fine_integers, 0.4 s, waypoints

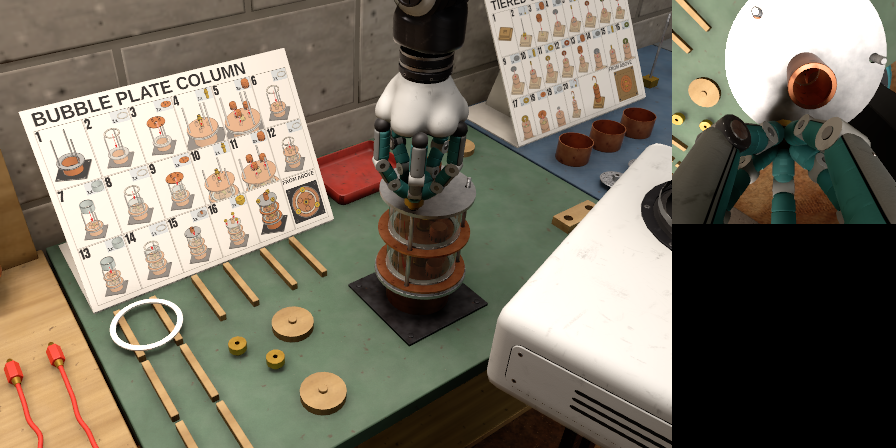R 395 -42 232, 0 0 -100, -93 37 0, 10, tips 0 -13 147, 12 -4 147, 7 10 147, -8 10 147, -13 -4 146. Base. Camera 38 544 679, 51 -62 -60, -77 -64 0
39549,-4249,23195,17644,-25945,-25,993,0,-1323,14665,1246,-359,14669,742,1034,14656,-790,1024,14669,-1261,-386,14649,0,0,0

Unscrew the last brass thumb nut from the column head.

39639,-4293,23477,12454,-28802,37,965,0,-1279,14686,1174,-430,14590,803,979,14689,-764,1046,14690,-1269,-379,14650,-2,1,1
